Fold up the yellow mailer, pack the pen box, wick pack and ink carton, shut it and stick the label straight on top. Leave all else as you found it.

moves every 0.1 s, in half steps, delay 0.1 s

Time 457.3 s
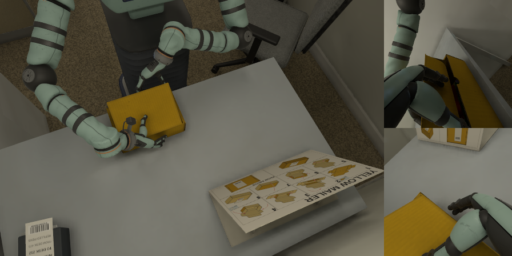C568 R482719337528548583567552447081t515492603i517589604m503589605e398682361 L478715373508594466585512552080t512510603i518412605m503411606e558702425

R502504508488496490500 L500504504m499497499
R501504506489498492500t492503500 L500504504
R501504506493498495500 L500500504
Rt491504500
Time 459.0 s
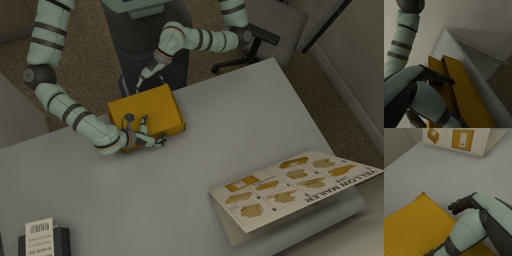C568 R483719338528551581571546446081t514492603i517589604m503589605e397684362 L478717375508594466585512552080t512510603i518412605m504410605e558703426

hold
hold
Rt489504500
hold
hold
Rt490504499
Lm495499500
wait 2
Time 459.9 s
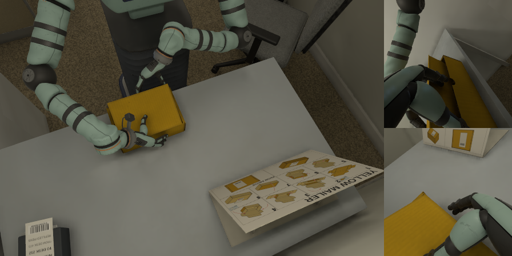C568 R483719338528551581571546446081t514492603i517589604m503589605e397684362 L478717375508594466585512552080t512510603i518412605m503410605e558703426

Rt491504500
Lm496499499
hold
Rt491504500
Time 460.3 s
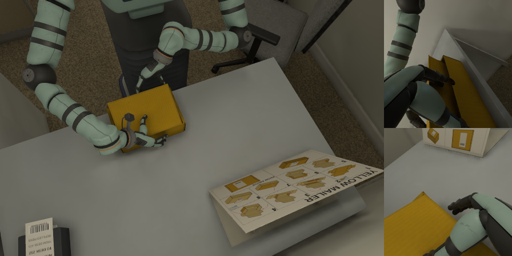C568 R483720338528551581571546446081t515492603i517589604m503589605e397684362 L478717374508594466585512552080t512510603i518412605m503410605e558703426

hold
Lm497499500
hold
hold
hold
hold
Rt492503500
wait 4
Lm497500499
hold
hold
R498504505494500496500 L495486521
R497504508493500495500 L488476538500500500500
R497502508492500493500 L488468529509496500500m498499500
R496502506492498493500 L492464511521490501500m502500501
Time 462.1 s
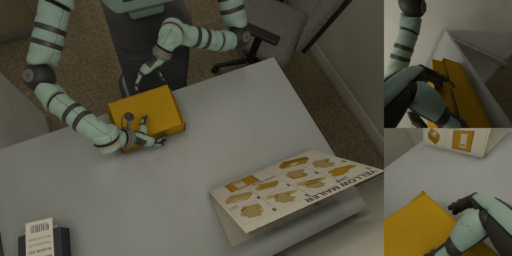C568 R483720339529553580572543445081t512493603i517589604m503589605e395685364 L476714379508594467585511552080t512510603i518412605m501410605e555703424

R498500505495498494500 L497464499527488500500
R498502505495498494500t496501499 L501462493529488499500e476472458
R500502504493498495500 L500462491529486499500m501500500
R500500504493498495500 L500462491527486500500
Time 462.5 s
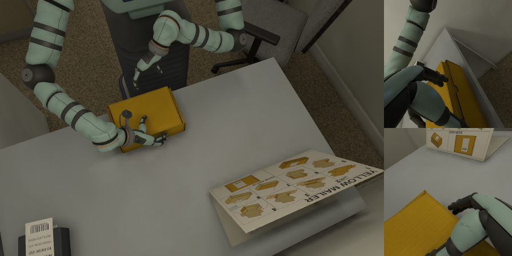C568 R482721339530555578574538444081t511494603i517589604m503589605e394687365 L476706379510599488579500561080t512510603i518412605m503410605e550697415

R500500504495498494500t497501500 L501462493527486500500
R502502504495498494500 L502470490527488500500
R502502504494498496500t498500500 L510504475516492501500
R500500504494498496500 L518542461e506518515
